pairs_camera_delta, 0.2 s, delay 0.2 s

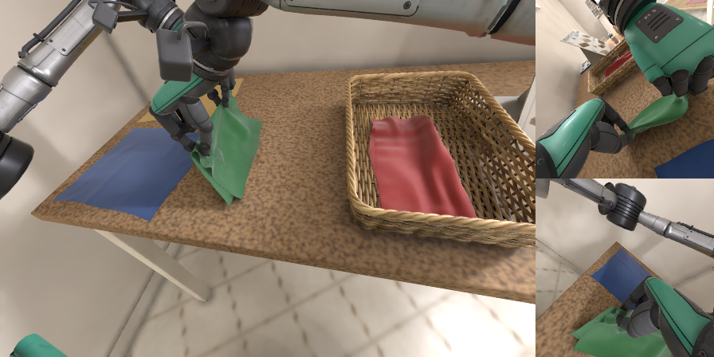R -116 -48 354, 10 66 74, -97 -10 21, 0, tips 14 34 124, 17 48 124, 7 45 63, -10 43 56, -22 42 51. L -94 -161 446, 13 66 74, -97 -7 23, 0, tips 15 -39 125, 16 -53 126, 6 -45 63, -10 -43 56, -22 -42 51. Base. Head 22 28. Camera 1096, -14 -66 -74

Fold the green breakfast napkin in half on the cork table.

R: position x=-3 y=-23 z=-26 rotation rx=+0.1 ry=-2.1 rz=+1.9 thumb thumb_x=+2 thumb_y=+13 thumb_z=-4 index index_x=+2 index_y=-11 index_z=-4 middle middle_x=+0 middle_y=+0 middle_z=+0 ring ring_x=+0 ring_y=+0 ring_z=+0 little little_x=+0 little_y=-1 little_z=+1 | L: position x=+1 y=-23 z=-27 rotation rx=+0.9 ry=-3.2 rz=+2.8 thumb thumb_x=+1 thumb_y=-15 thumb_z=-5 index index_x=+2 index_y=+15 index_z=-6 middle middle_x=+0 middle_y=+0 middle_z=+0 ring ring_x=+0 ring_y=+1 ring_z=+0 little little_x=+0 little_y=+0 little_z=+0 | head pan=-0.1 tilt=+0.0
